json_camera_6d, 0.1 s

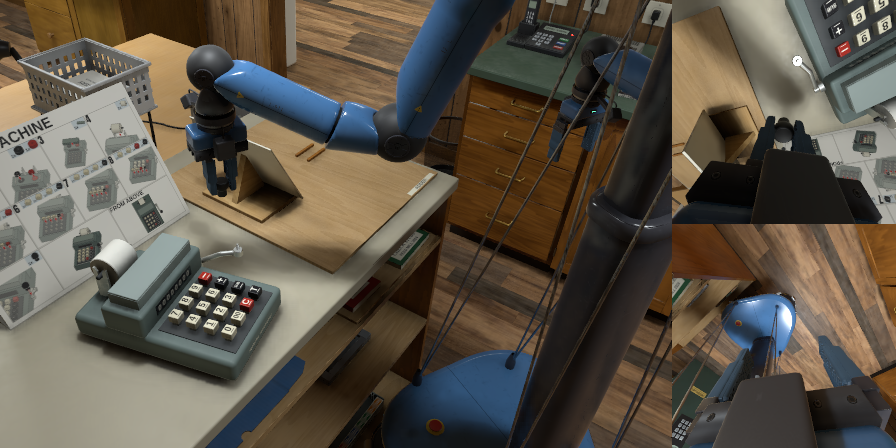R 534 -169 1356, -2 79 62, 88 -27 38, 94. L -210 -73 1094, -4 78 63, -87 27 -40, 26. Base. Camera 1636, 3 -79 -62
{"right": {"position": [0.534, -0.169, 1.356], "rotation": [-0.466, -0.556, 0.689, 0.885, -0.272, 0.379], "gripper": 0.094}, "left": {"position": [-0.210, -0.073, 1.094], "rotation": [0.483, 0.566, -0.668, -0.875, 0.275, -0.399], "gripper": 0.026}, "base": [0.000, 0.000, 0.000]}

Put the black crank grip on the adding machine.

{"right": {"position": [0.534, -0.169, 1.357], "rotation": [-0.466, -0.556, 0.689, 0.885, -0.272, 0.379], "gripper": 0.094}, "left": {"position": [-0.195, -0.041, 1.073], "rotation": [0.762, 0.422, -0.491, -0.646, 0.457, -0.611], "gripper": 0.000}, "base": [0.000, 0.000, 0.000]}
